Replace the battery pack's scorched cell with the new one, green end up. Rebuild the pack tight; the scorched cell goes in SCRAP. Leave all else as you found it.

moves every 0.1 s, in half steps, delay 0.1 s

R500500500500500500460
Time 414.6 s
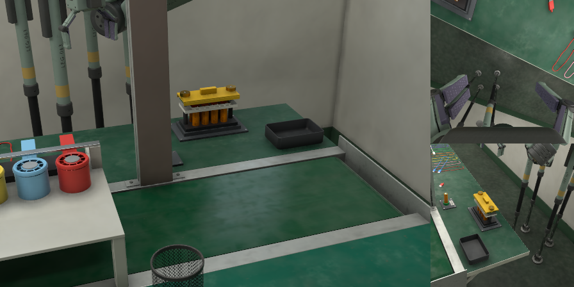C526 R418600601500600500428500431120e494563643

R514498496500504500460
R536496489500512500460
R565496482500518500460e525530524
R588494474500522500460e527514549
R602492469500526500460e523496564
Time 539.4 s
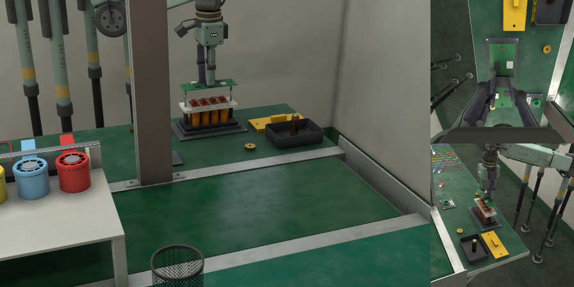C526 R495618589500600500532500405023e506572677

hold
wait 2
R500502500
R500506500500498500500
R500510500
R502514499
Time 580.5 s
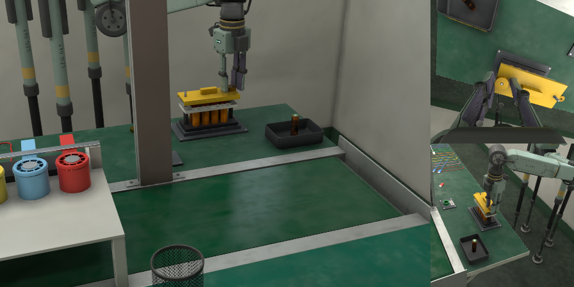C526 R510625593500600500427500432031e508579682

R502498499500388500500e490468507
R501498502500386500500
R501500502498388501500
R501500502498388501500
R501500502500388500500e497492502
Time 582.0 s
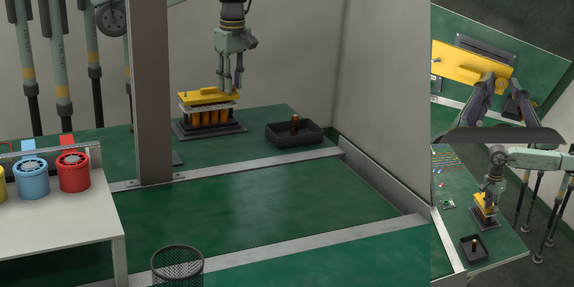C526 R510624594500600500571500571031e505570684

R500500500500436500500
hold
R500500500500496500500
hold
hold
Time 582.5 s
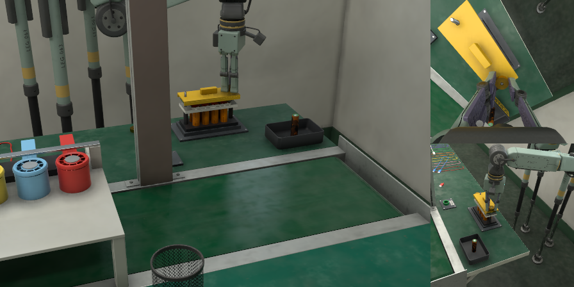C526 R510624594500600500527500596024e506570684

R500500500500500500491
hold
hold
hold
R500500500500548500500
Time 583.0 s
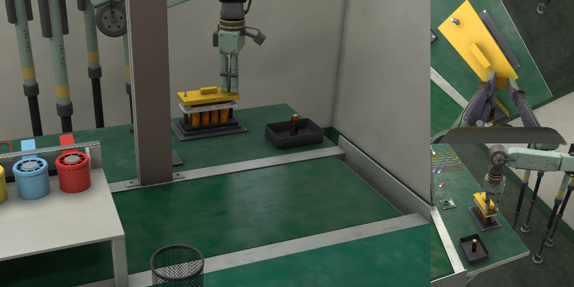C526 R510624594500600500527500596023e506570684

R501500502500594500500
R501500502500612500500
R503500501500612500500
R502500499500614500500
R502500499500614500500
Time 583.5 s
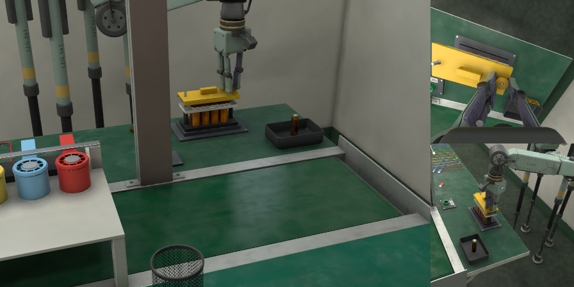C526 R510625594500600500591500540023e508577683

R502500499500610500500
R502500499500612500500e500500500
R502500499500612500500
R502500499500612500500
R502500499500610500500e499496498
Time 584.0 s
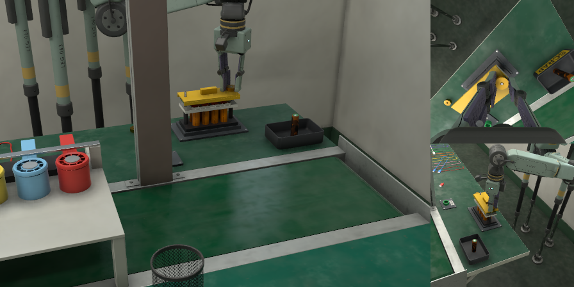C526 R510625593500600500580500440023e509581682

R502500499500612500500e497486502
R502500499499612498500
R502500499499612498500e502508499
R502500499500610500500e498492501
R499500498500612500500
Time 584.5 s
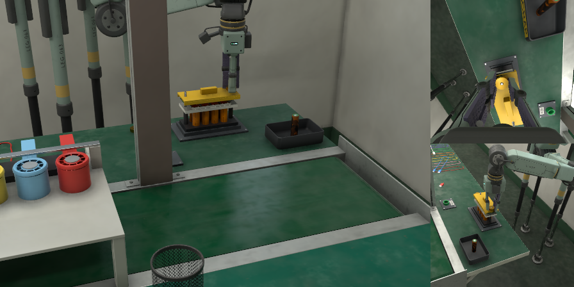C526 R510625593500600500488500401023e508580682

R500500500499614498500
R500500500499604498500e498494504
R500498500500566500500e493476504
hold
R502498499500504500500
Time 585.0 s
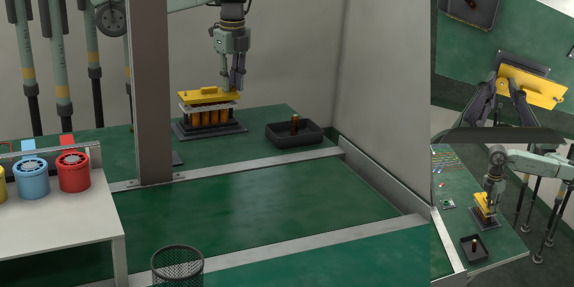C526 R510625593500600500420500440023e508579682

hold
hold
R500498500500500500510
R500498500500500500508
hold
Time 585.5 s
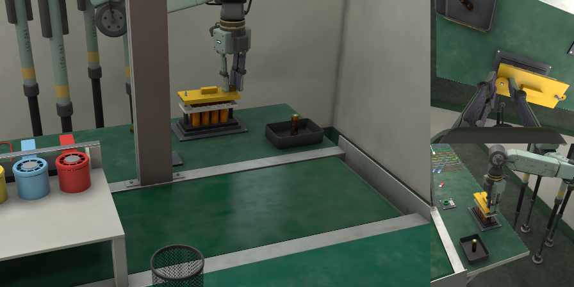C526 R510625593500600500419500442023e508578682

hold
hold
hold
R500482500500500500507
R497464499
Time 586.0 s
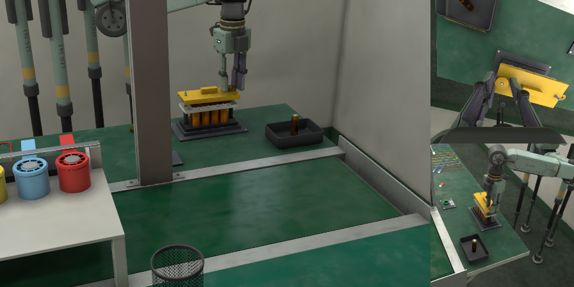C526 R510624593500600500419500442031e508578682

R481458496
R460464493
R430476488
R407488486500492500500
R402494485500454500500
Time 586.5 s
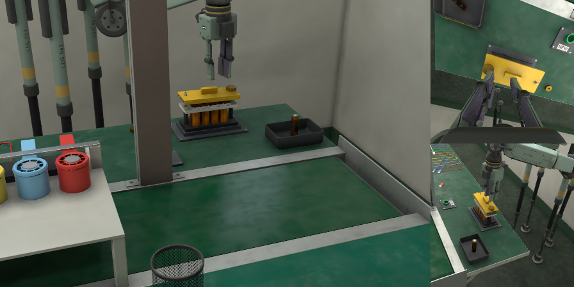C526 R496615591500600500420500440037e506572679

R399498485500412500500e480448480
R396504484500392500500e473438477
R396510484499390503500e469438475
R405518486499394503500
R412524486499400503500e472456468
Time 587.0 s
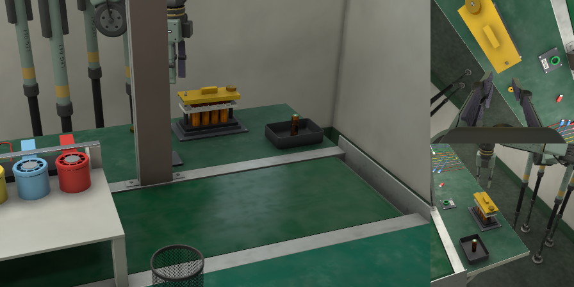C526 R471616587501600500489500401038e501560673

R417536487498400501500e488488460
R426548489498402501500e501516454
R433564489498398501500e509534448
R447578492499394503500e521564448
R461580495499392503500e532596450
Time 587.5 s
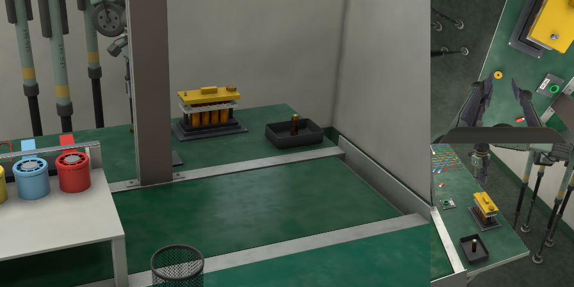C526 R449631584500600500580500440038e499561659

R479572497500390500500e525580465
R492552498500412500500
R497534499498454501500
R500516500
R500506500500498500500
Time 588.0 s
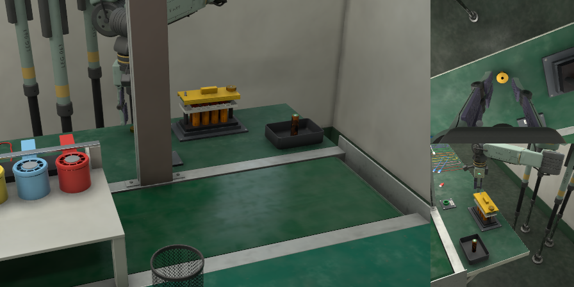C526 R446644583500600500600500497038e502572654

hold
hold
hold
R500512500
R500524500
R500526500
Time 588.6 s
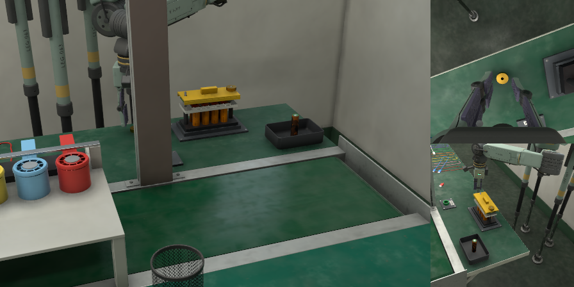C526 R446646583500600500600500498038e502573653

R500520500
R500512500
R500504500
hold
R500500500500500500479
hold
